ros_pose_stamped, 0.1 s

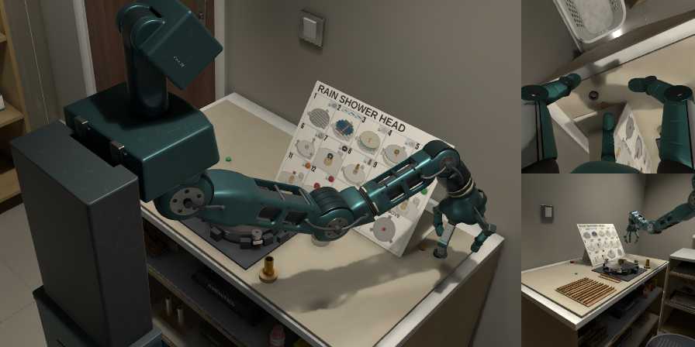R 622 -294 123, -1 0 -100, -60 80 1, 72, tips 0 -53 152, 36 21 148, -34 20 147. Base. Camera -505 -732 1171, 58 54 -61, 69 -72 3
pose: {position: {x: 0.6217, y: -0.2939, z: 0.1233}, orientation: {x: 0.318, y: -0.948, z: -0.001, w: 0.006}}
gripper: {position: 0.0725}
thumb: {thumb_x: 0.0000, thumb_y: -0.0527, thumb_z: 0.1525}
index: {index_x: 0.0356, index_y: 0.0206, index_z: 0.1479}
middle: {middle_x: -0.0344, middle_y: 0.0199, middle_z: 0.1469}
base: {forward: 0.0000, left: 0.0000, turn_left: 0.000}

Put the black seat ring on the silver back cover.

pose: {position: {x: 0.6461, y: -0.2872, z: 0.1224}, orientation: {x: 0.361, y: -0.933, z: 0.000, w: 0.001}}
gripper: {position: 0.0535}
thumb: {thumb_x: 0.0000, thumb_y: -0.0416, thumb_z: 0.1495}
index: {index_x: 0.0257, index_y: 0.0151, index_z: 0.1368}
middle: {middle_x: -0.0279, middle_y: 0.0159, middle_z: 0.1377}
base: {forward: 0.0001, left: 0.0000, turn_left: 0.000}
